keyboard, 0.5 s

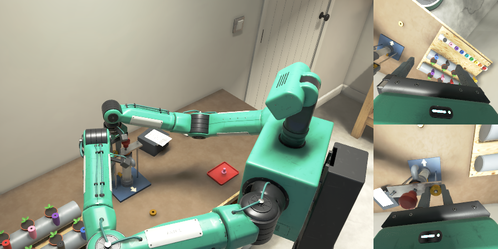R -218 1118 1227, 1 100 0, -69 1 -73, 28. L -213 996 916, 0 100 0, -41 0 -91, 110. Base. Camera 1346, 4 61 79, 100 -7 0

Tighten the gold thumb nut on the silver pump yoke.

R> e47 x28
